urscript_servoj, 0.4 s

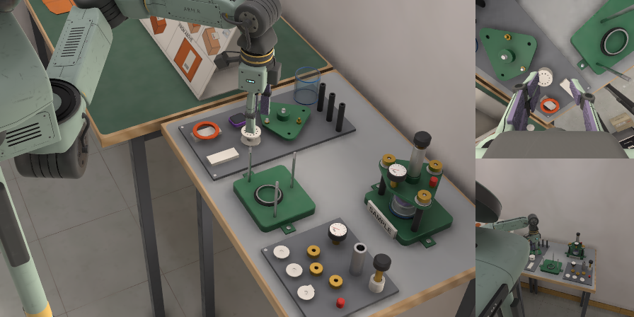R joints -57 104 73 115 -110 -99 -14, 642 -20 97, 0 0 -100, -73 -68 0, 55. Torso joints 591. Base. Camera 63 -927 1005, 37 62 -69, 86 -50 1
servoj([-1.0018, 1.8073, 1.2796, 2.0057, -1.9122, -1.7225, -0.2476])
rq_move(139)
set_torso([0.591])
set_base([0.000, 0.000, 0.0000])

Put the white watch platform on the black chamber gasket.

servoj([-1.0588, 1.7615, 1.3403, 2.0142, -1.8408, -1.6922, -0.0846])
set_torso([0.590])
set_base([0.000, 0.000, -0.0001])
